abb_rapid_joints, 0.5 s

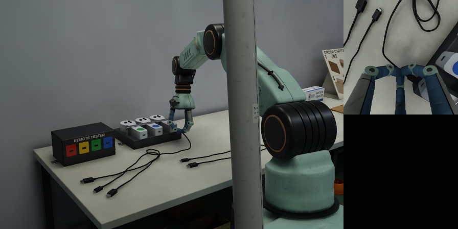R joints 16 51 57 7 76 -17, 567 -140 51, -19 14 -97, 98 0 -19, 0, tips 0 -5 132, 7 3 133, -6 2 133. Torso joints 258. Base. Camera -504 673 525, 78 -56 -29, -58 -82 1
MoveAbsJ [15.5,51.3,57.3,7.3,75.8,-17.4], vmax, fine, tool0;
g_MoveTo 0.0;
Set_thumb [0.0,-5.0,132.2];
Set_index [7.0,2.7,133.4];
Set_middle [-6.3,2.5,133.1];
Set_torso [258.3];
Set_base [0.0,0.0,0.0];

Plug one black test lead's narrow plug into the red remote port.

MoveAbsJ [15.3,47.1,65.8,7.4,71.6,-17.8], vmax, fine, tool0;
g_MoveTo 31.2;
Set_thumb [0.0,17.3,110.0];
Set_index [-23.9,-13.3,94.4];
Set_middle [23.7,-13.5,95.1];
Set_base [22.4,-7.2,0.0];
